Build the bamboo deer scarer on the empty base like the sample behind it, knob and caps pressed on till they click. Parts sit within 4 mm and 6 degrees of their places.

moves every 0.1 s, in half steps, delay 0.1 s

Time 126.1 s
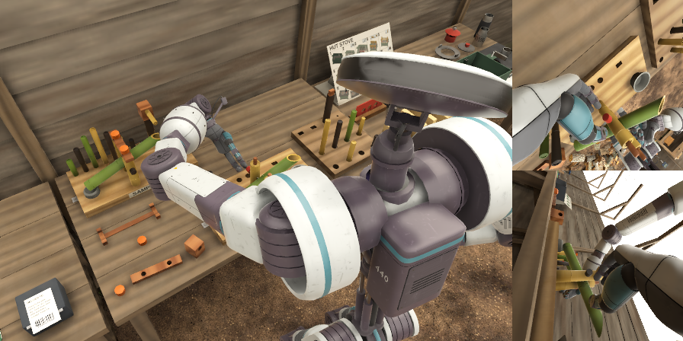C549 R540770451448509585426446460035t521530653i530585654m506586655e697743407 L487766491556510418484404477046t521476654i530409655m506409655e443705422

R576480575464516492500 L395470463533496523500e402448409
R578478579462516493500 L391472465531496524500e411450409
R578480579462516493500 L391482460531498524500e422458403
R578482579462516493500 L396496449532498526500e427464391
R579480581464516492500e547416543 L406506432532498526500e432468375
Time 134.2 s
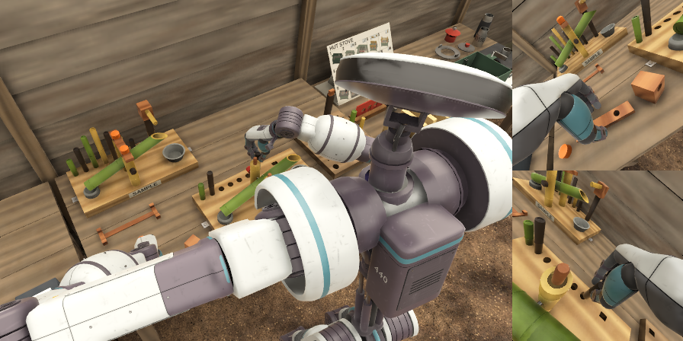C549 R504771499500600499425501566011t521541653i531573654m506572655e636743465 L423789399500600501545501411046t521476654i530409655m506409655e409656295

R500506500
hold
hold
hold
hold
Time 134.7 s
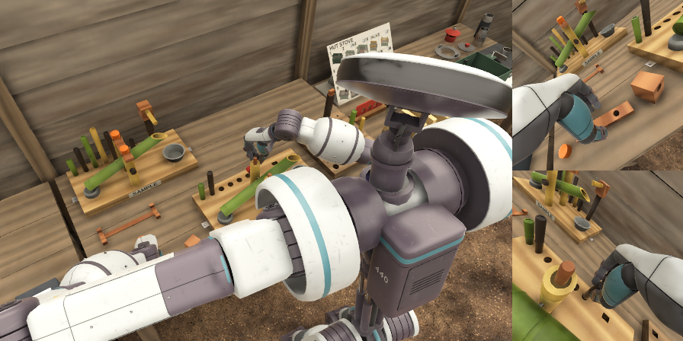C549 R504772499500600499425500566011t521541653i531573654m506572655e635744464 L423789399500600501545501411046t521476654i530409655m506409655e409656295

R500504500
R500508500
R500514500
R498514501
R498510501
hold
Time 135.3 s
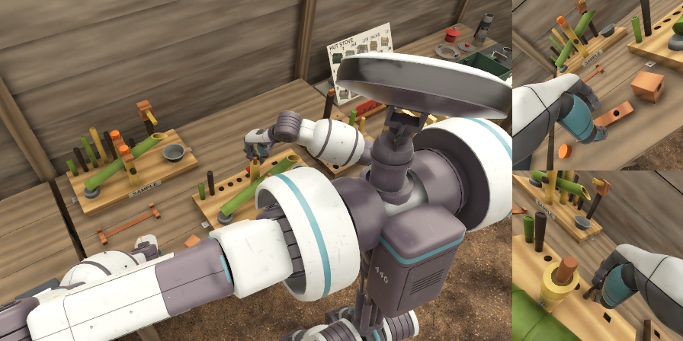C549 R504775499500600499425500566011t521541653i531573654m506572655e636745464 L423789399500600501545501411046t521476654i530409655m506409655e409656295

hold
R501512497t503514496i499491497m500494497
R500522500
R500528500
R500524500
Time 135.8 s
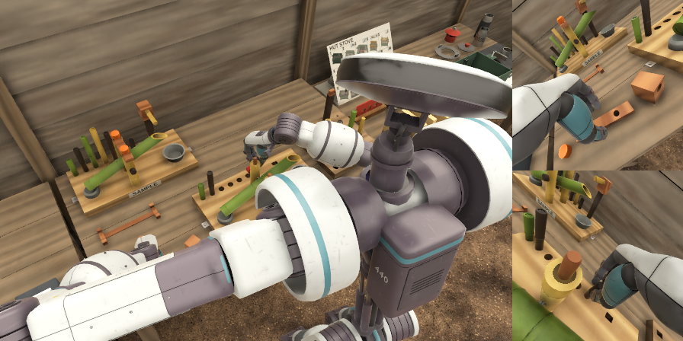C549 R504777499500600499425500566011t522541653i531573654m505572654e636746463 L423789399500600501545501411046t521476654i530409655m506409655e409656295

hold
R500506500
hold
hold
Rt501511497i499493498m501496499
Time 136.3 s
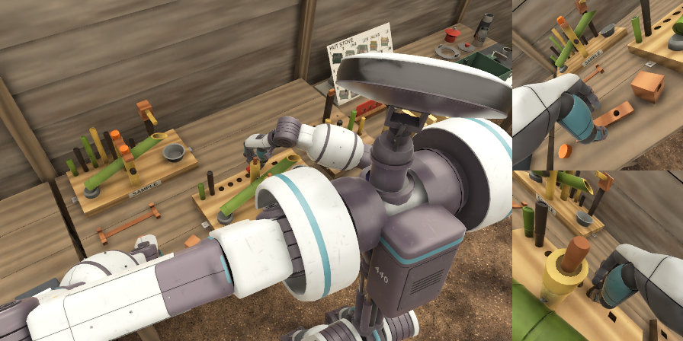C549 R504780499500600499425500566012t522541653i530573654m505572654e636746462 L423789399500600501545501411046t521476654i530409655m506409655e409656295

Rt500504499i500498499m500499499
Rt500499500i500501500m500501500
hold
Rt500499500i500501500m500501500
Rt500499500i500501500
Rt500497500i500503500m500503500
Rt500493500i500508500m500510500
